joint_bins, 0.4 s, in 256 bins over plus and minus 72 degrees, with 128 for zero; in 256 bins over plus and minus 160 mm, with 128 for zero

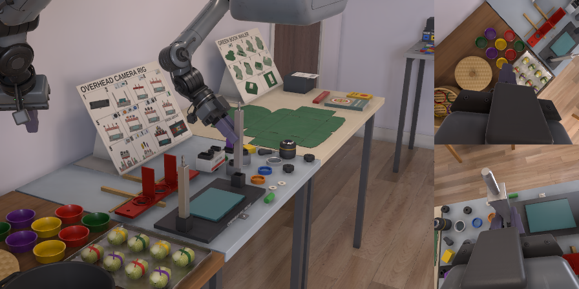R joints 67 23 -118 89 -72 23 -25, 207 -148 941, -74 0 -67, 0 100 0, 19. L joints 40 100 -68 116 -34 16 55, 376 421 1118, 33 -46 -83, -81 -59 0, 0. Torso joints 620. Base. Camera -474 1170 1480, 46 -81 -35, -87 -49 0

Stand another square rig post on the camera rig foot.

126 126 127 124 128 129 127 25 128 128 128 128 128 128 128 1 128 128 128 128
